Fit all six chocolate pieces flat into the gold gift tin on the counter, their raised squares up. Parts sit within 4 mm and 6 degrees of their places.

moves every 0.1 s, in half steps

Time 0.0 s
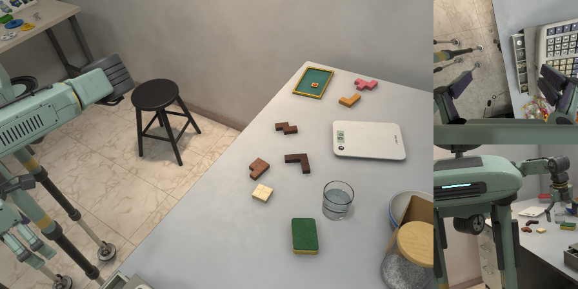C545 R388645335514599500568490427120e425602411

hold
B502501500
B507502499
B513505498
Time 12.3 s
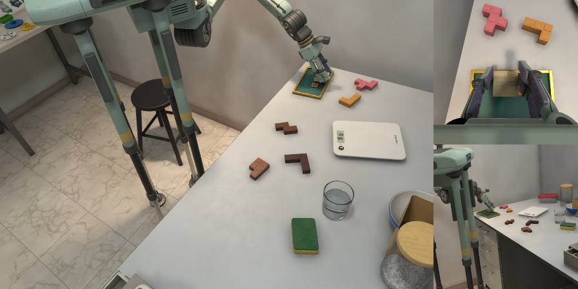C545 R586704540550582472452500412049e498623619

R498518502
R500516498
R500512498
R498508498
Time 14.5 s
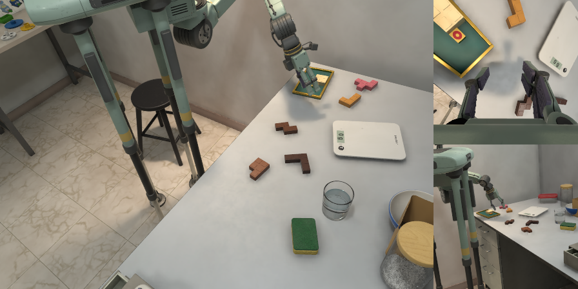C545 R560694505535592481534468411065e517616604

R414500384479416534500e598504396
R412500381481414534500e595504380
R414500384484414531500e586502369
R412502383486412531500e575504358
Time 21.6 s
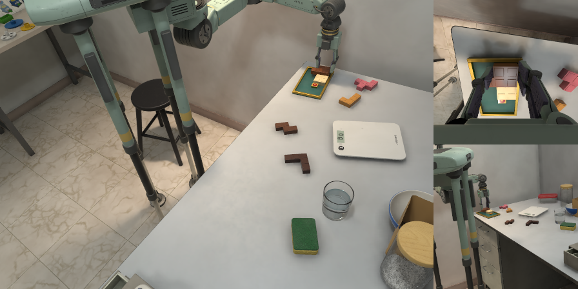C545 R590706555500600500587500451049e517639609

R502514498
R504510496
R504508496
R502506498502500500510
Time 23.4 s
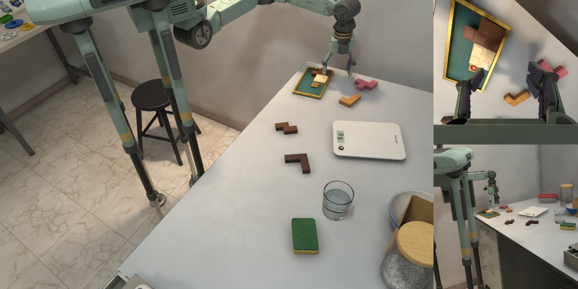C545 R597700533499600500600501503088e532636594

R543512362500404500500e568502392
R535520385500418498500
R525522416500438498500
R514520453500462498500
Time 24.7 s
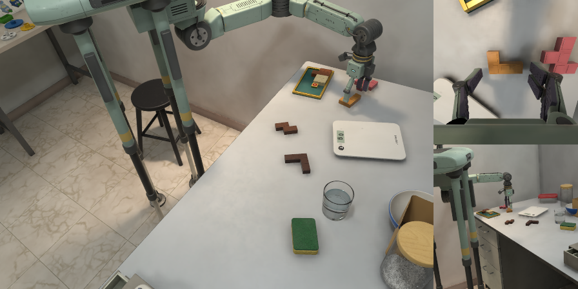C545 R606706506500600500576501564090e544639572

R500526500
R500520500e498502502
R500512498500500500480
R500504498
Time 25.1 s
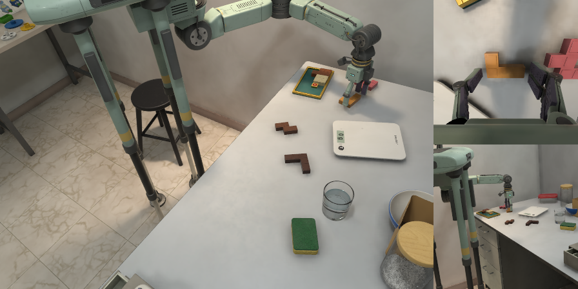C545 R606710506500600499575501566089e545640572

R500504500
hold
hold
hold
R500494500
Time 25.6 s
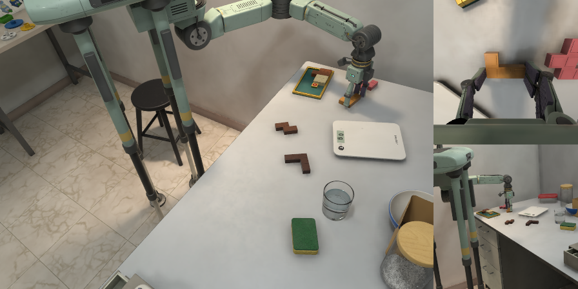C545 R606711506500600500575501566074e545641572

R500484500500500500495
R498462504500506498500
R493444509500514500500
R486436523500536500500
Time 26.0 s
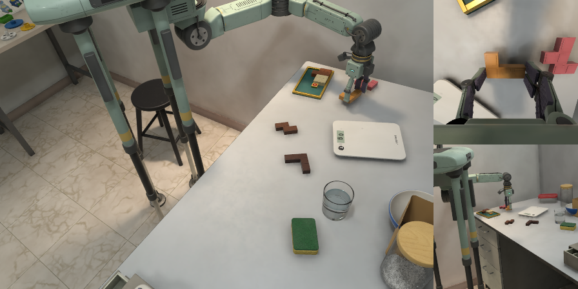C545 R605704506500600500578500562074e544638573

R477444538500560500500e479468540
R466462555500582500500e470476557
R459480565500598502500e465492565
R459494567500604502500e463504565
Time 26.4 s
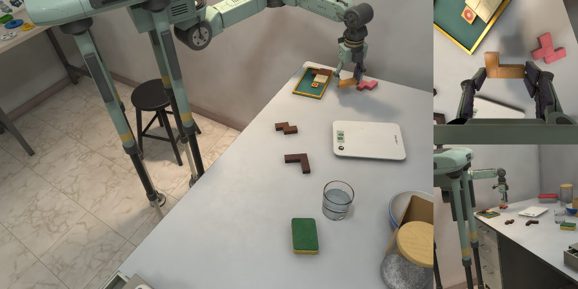C545 R600696515501600500597500524074e538633584

R457500570500610502500e459506565
R457500568502608502500e457506562
R457500570502608500500e455508560
R457500570500608500500e449506560
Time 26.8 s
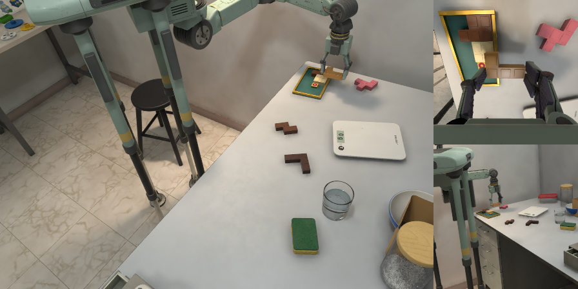C545 R590696530500600500581500442074e529635597

R457500570500608502500e448506556
R457502568502608502500e448510552
R459504567502608502500e448510548
R459512567500606500500e442514549
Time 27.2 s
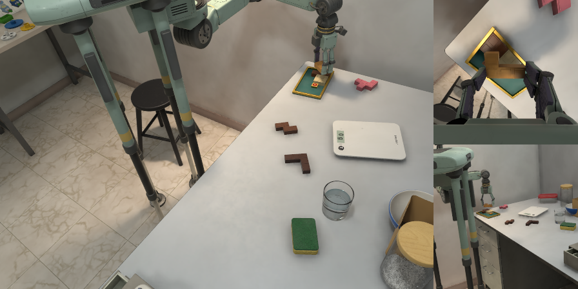C545 R581696545500600501518501402074e518637609

R461520563500600500500e440516547
R466530553500584500500e451518536
R475530540500564502500
R488522521500536502500
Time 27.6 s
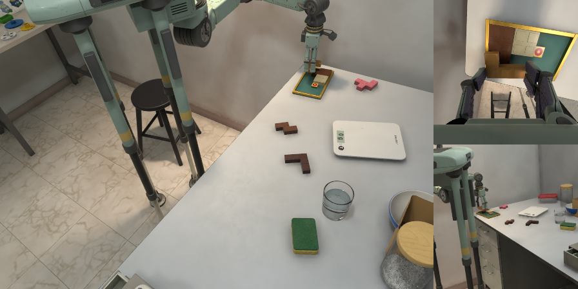C545 R575701556500600500460500408074e508640616

R495514508502516500500
hold
R500500502500502500500
hold
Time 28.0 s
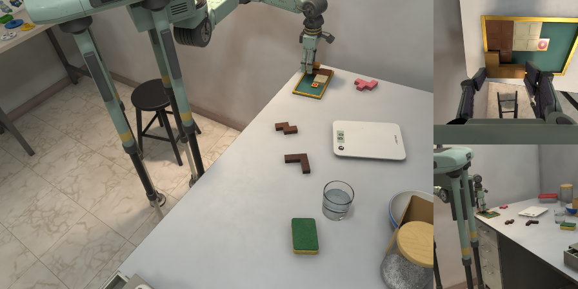C545 R574703557500600501453501412074e507641617

R500500500
hold
hold
hold
R500504500
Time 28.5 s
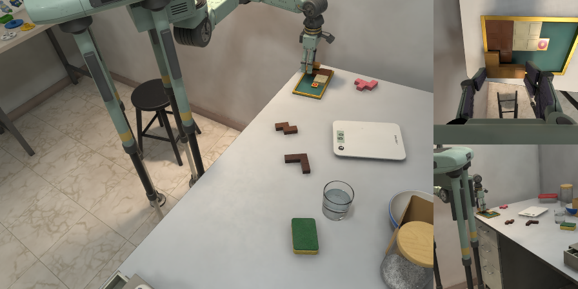C545 R574703557500600500453500412074e507641617

R500510500
R500516500
R500518500
R498518500
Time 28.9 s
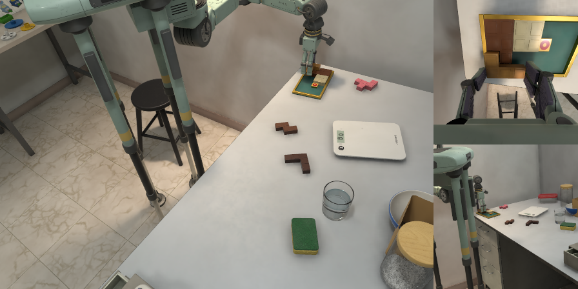C545 R574705557500600500453500412074e507643617

R498516500500502500500
R500514500
R500512502
R500508502
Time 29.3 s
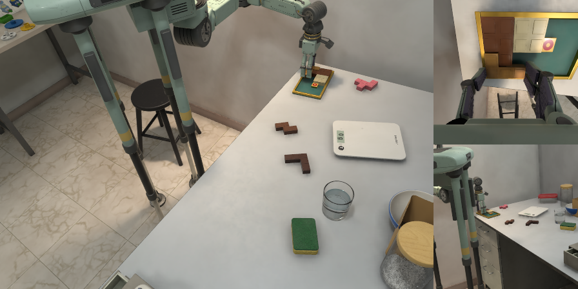C545 R574709557500600500452500412074e506645617

R500506502500500498510
R500504500500500500506
R500502500500500500500
hold
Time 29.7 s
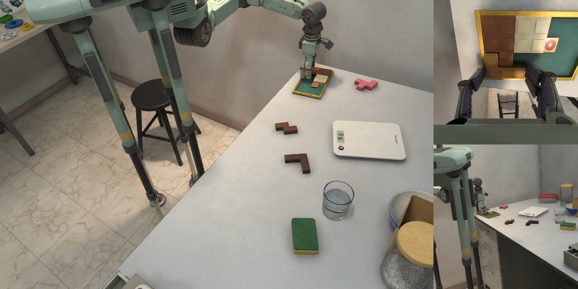C545 R574710557500600500452501412080e506645617

hold
hold
R500494500
R500484498
R499462492500500498500e500478500
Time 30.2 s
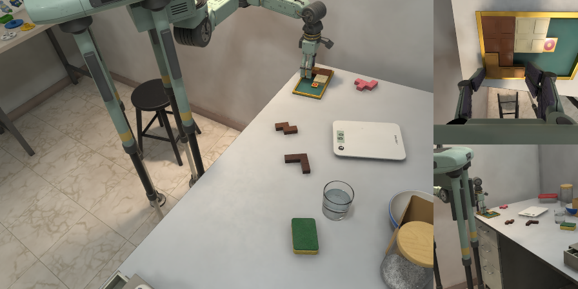C545 R574708557500600500452501412080e506645617

R496444480500498496460e504468498
R494436450499492490500e513464491
R487444419501486484500e525470484
R477464387500482476500e536476475
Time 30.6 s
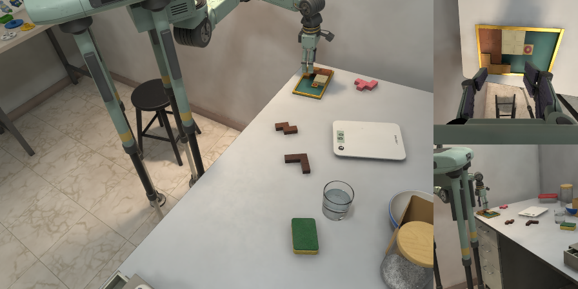C545 R573698550506600500455503411072e509638616

R470482370498480472500e549482464
R459494365496478470500
R449498366493476468500
R440500372491478469500
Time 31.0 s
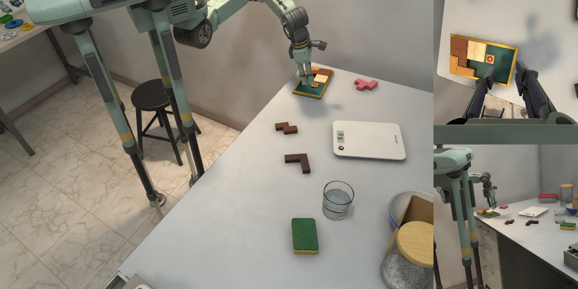C545 R564694521528596502473510404040e521635606

R432500377492478471500
R422502380490478471500
R417506386489478469500
R407516393487480469500e584474323
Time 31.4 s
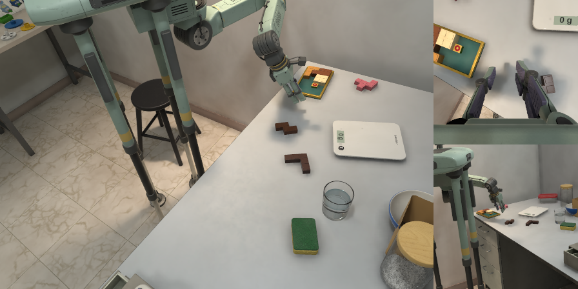C545 R549695496548588502489508401040e539634583

R406524401488480471500e570468298
R413530419488484477500e545466306
R433532443491488483500e519472338
R459524467e502472396
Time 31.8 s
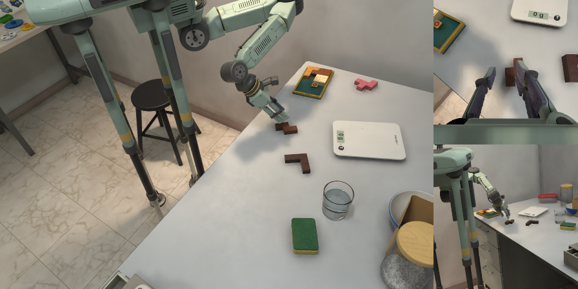C545 R533700480562578502501502400040e549627545

R483514485498496496500e498478448
R496506496e499488486
Re500494500
hold
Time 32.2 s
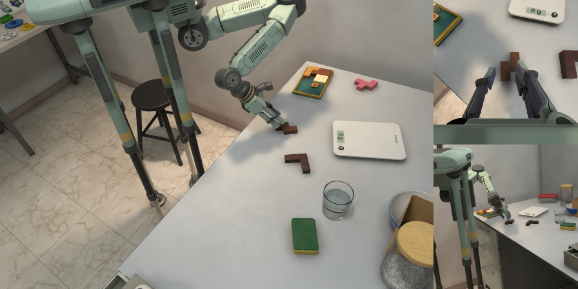C545 R530702478565576502503500400040e549625538

hold
hold
R500510500500498502500e500498496
R500520500500496502500e499494486
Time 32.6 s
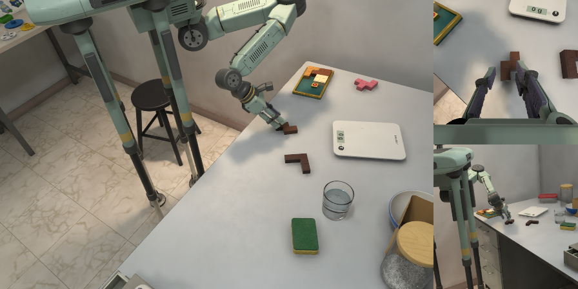C545 R530704478564577503504500400040e549624538

R500528500500496500500e498488478
R500530500e498494480
R500524500498498500500e499504488
R500514502500498502480
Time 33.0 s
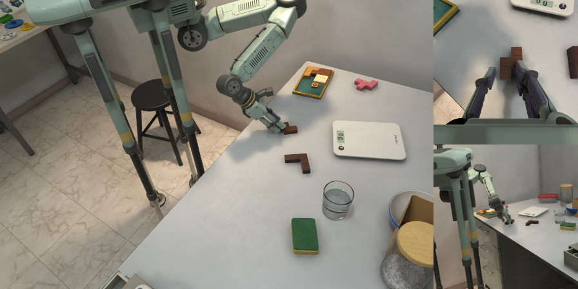C545 R530709478564577504506500400040e548623534

R500506500
R500504500500500500500
hold
hold
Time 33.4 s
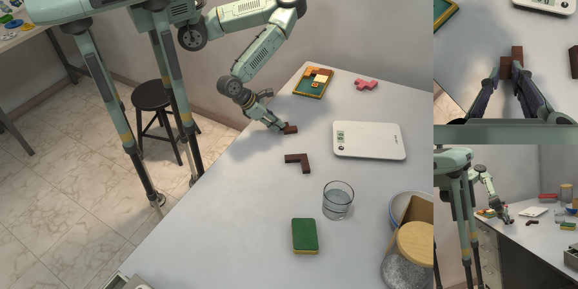C545 R530709478564577504506500400024e548624533

hold
R500496500500500500495
R500488500
R502468504500498500500
R507450513500494500500
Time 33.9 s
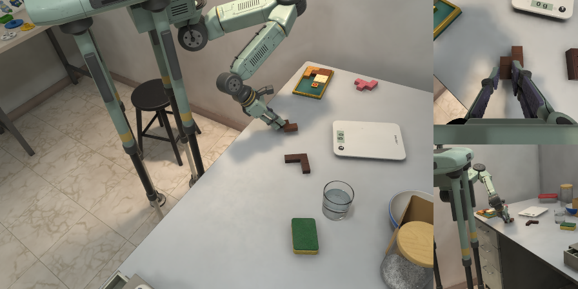C545 R530705478564577505507500400023e548622535

R519438535500484500500
R533438558500474500500
R549454584500462500500e481464594
R561470605500452498500e476472602
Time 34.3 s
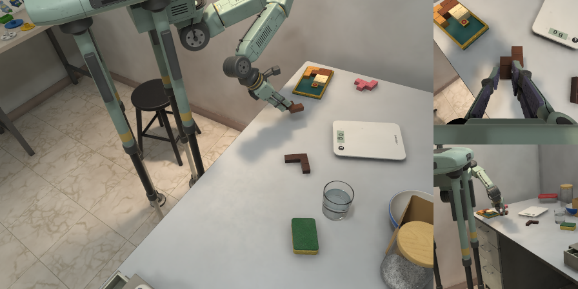C545 R536695489562577514523500403023e546615550

R565488615502444498500e476484602
R566498619502442500500e472496601
R568504621502442500500e468500599
R568508619500446498500e463502591
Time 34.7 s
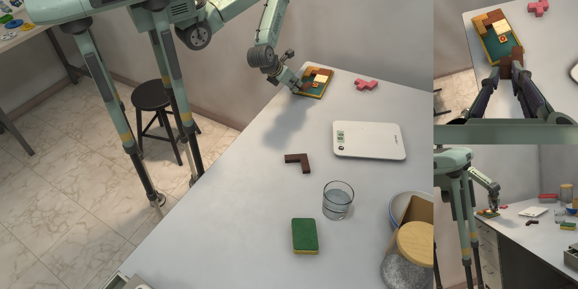C545 R551694516549577540563500422023e540613571

R564518617502446498500e466508579
R559526608502450498500e473514560
R547532585500460500500e481518544
R535530561500470500500
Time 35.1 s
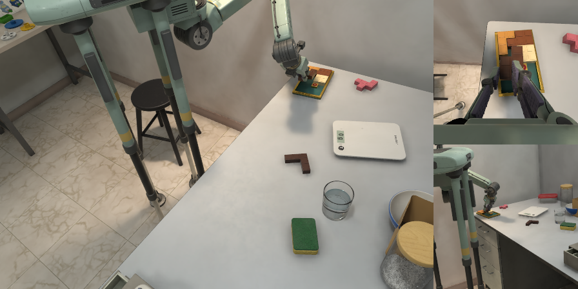C545 R562699536534577554584500446023e533615585

R519522533500484500500
R507510513
R502504504
hold
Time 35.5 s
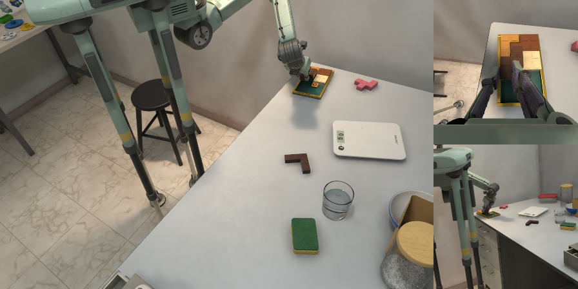C545 R564701539532577555587500450023e533617587

hold
hold
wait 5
R500504500502498498500
R500510500502496498500
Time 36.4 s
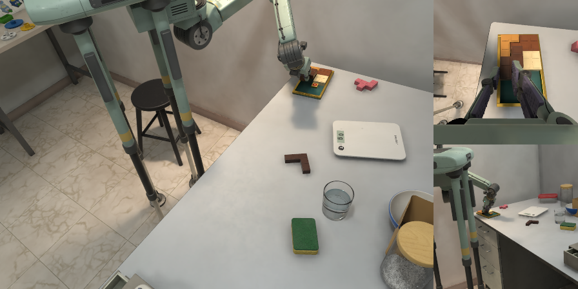C545 R564702539532576556587500451023e533618587

R500514498
R498516498
R498518500
R500518502
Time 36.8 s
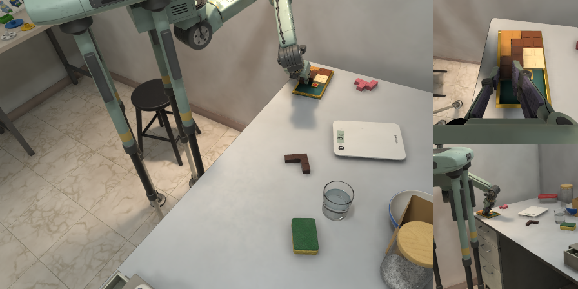C545 R563706539531576557587500452023e535620586

R502514502
R502512502
R500510502
R500506502
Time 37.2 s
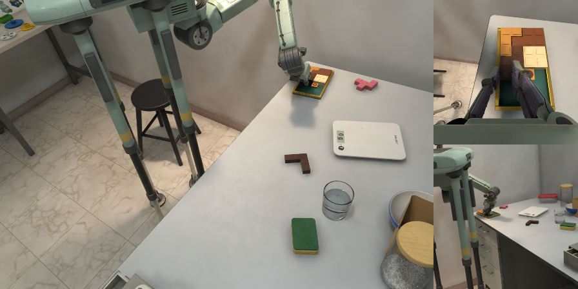C545 R564708539531576556587500452023e535622586

R500502500
R500500500500498500500
hold
hold
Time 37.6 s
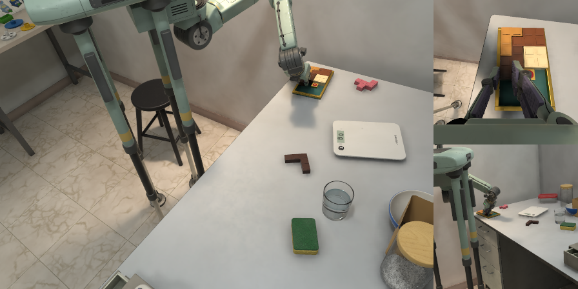C545 R564708539531576557588500452023e535622585

R500500500500500500510
R500500500500500500506
hold
hold
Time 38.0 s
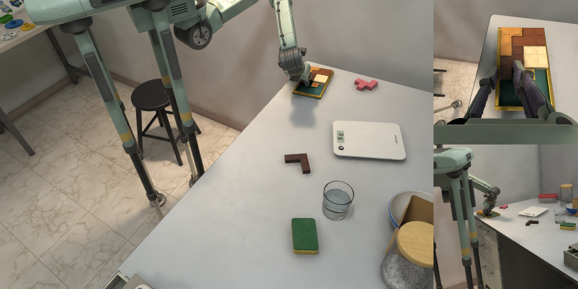C545 R564708539531576557588500452030e535622585

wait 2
R500496500
R500486500
R502468500
R504454500498496498500e486468505
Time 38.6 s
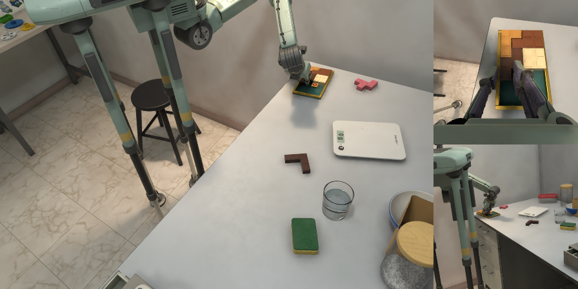C545 R564705539531576557588500452030e534620586

R514452497489486493500
R526460496481474485540
R544476492470454476540
R559490491461436469540
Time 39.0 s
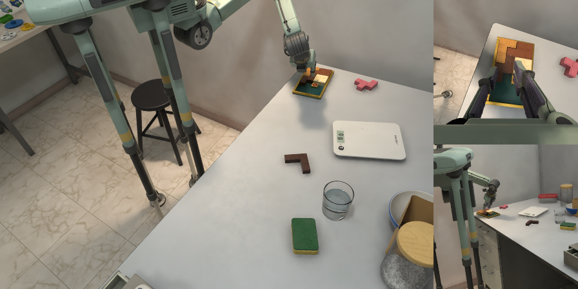C545 R569697538529580552594486470035e531618589

R569500488455422467540e501536514
R573502488455416467540
R575500488455412467539
R575502486458410471500e508544503
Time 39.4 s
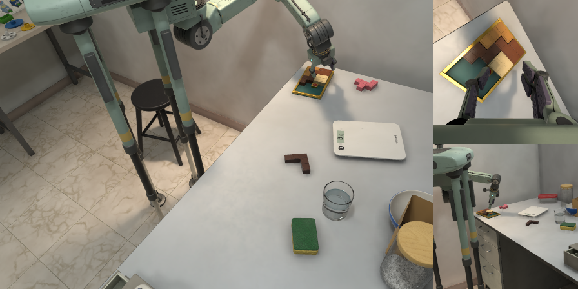C545 R584697536521589540588465533068e532626592

R575502486460410475500e512542495
R575502486460408479500e515536487
R573502486463406483500
R573500486467406487500
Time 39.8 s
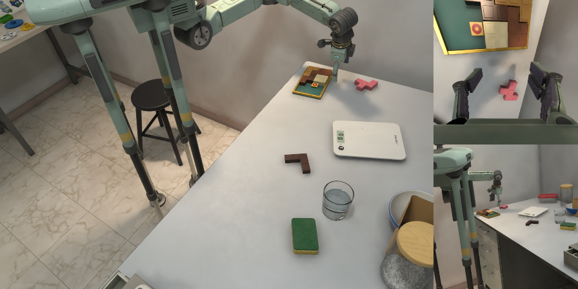C545 R599697533513596525541472587090e535634589

R573502486469404490500e524532468
R573508486469404492500e523526464
R573516488472404496500
R569526488476410500500
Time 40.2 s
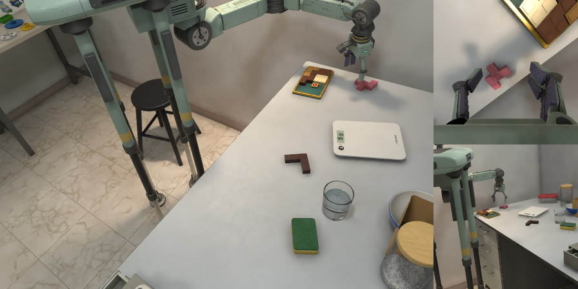C545 R614699531505599509474492596090e540641581

R555530490482426503500
R539530491488446503500
R522522494494470500500
R510512497498486498500
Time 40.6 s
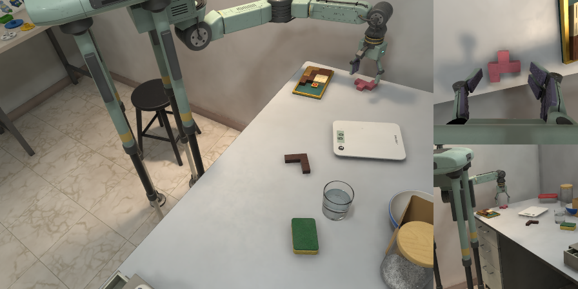C545 R623704529500600500437500578090e544646573

R504506500
R502502500500500500500
R500500500
hold
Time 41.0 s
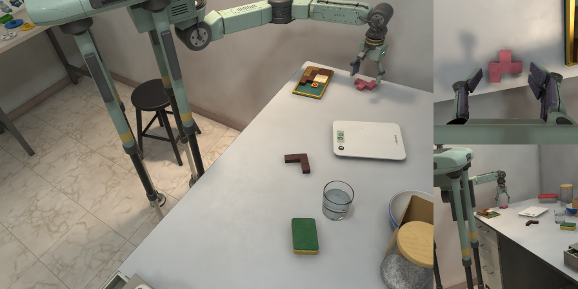C545 R623705529500600500436500577090e544647573

hold
hold
hold
R500508500500498500500e498494502
R500516500500494500500e500500500
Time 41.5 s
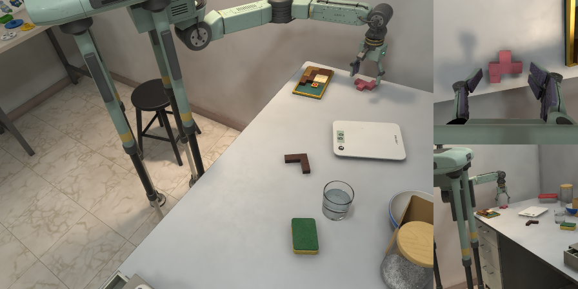C545 R623706529500600500435500576090e544646573

R502524500
R500526500
R500520500
R500510500500500500480
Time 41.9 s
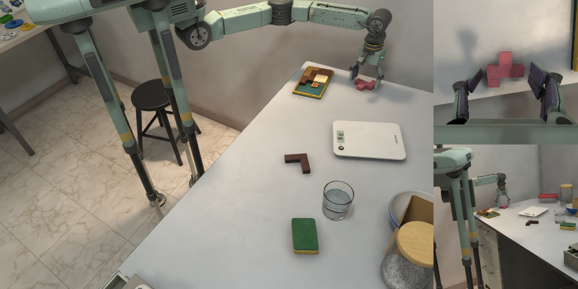C545 R623710529500600500434500575090e544648573

R500506500
hold
hold
hold
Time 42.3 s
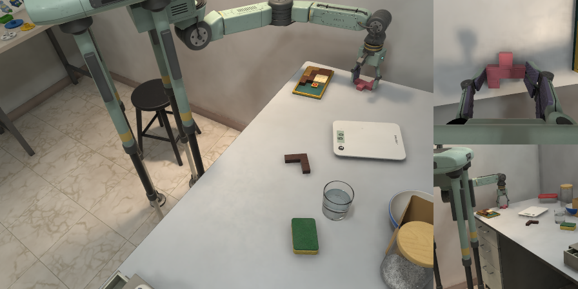C545 R623711529500600500434500575074e544649572

hold
R500494500
R500484500500500498495
R496462500500506498500
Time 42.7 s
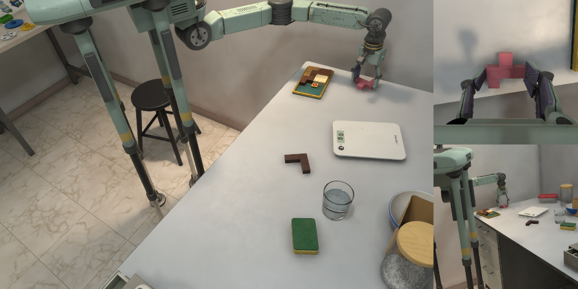C545 R623709529501600500434500575074e544648573

R490446501500514500500
R474438500500536502500
R458444501500560502500e485470539
R440464505500584500500e474480554
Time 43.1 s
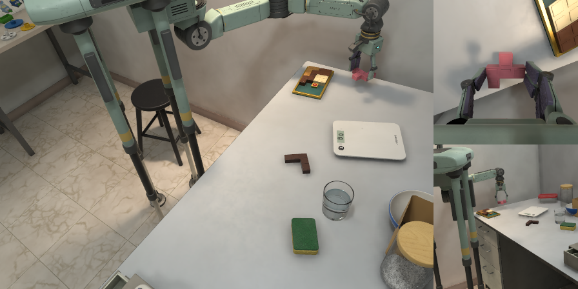C545 R617697529501600500460500592074e542643578

R432482505500598502500e470492557
R426496504500606502500e466502557
R424500504500606502500e470506551
R422502504500608502500e468508549
